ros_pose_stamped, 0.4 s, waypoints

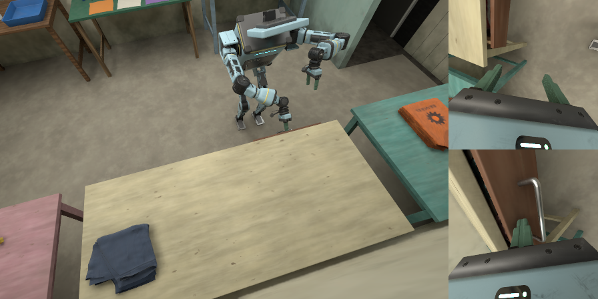R 696 -6 743, 73 0 -68, -68 0 -73, 0. L 511 217 937, 34 1 -94, -94 2 -34, 85. Base. Camera 1428 -631 2000, -49 11 -86, 28 96 -4
right_pose: {position: {x: 0.6959, y: -0.0057, z: 0.7433}, orientation: {x: -0.646, y: 0.649, z: -0.284, w: 0.283}}
right_gripper: {position: 0.0000}
left_pose: {position: {x: 0.5109, y: 0.2168, z: 0.9371}, orientation: {x: -0.689, y: 0.703, z: -0.119, w: 0.127}}
left_gripper: {position: 0.0848}
base: {forward: 0.0000, left: 0.0000, turn_left: 0.000}

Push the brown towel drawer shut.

right_pose: {position: {x: 0.7082, y: -0.0058, z: 0.7461}, orientation: {x: -0.643, y: 0.646, z: -0.291, w: 0.291}}
left_pose: {position: {x: 0.5113, y: 0.2170, z: 0.9368}, orientation: {x: -0.690, y: 0.703, z: -0.119, w: 0.126}}
